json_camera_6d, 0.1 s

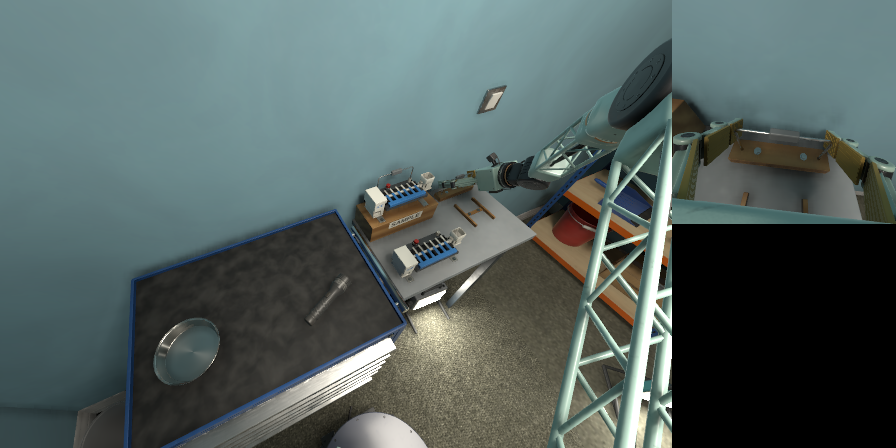R 527 -197 1117, -31 -11 94, 91 -32 26, 150. Camera 819, 0 -62 -78
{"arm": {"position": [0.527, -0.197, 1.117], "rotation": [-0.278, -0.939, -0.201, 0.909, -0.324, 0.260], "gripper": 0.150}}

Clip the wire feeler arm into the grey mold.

{"arm": {"position": [0.527, -0.223, 1.085], "rotation": [-0.280, -0.940, -0.196, 0.908, -0.325, 0.263], "gripper": 0.136}}
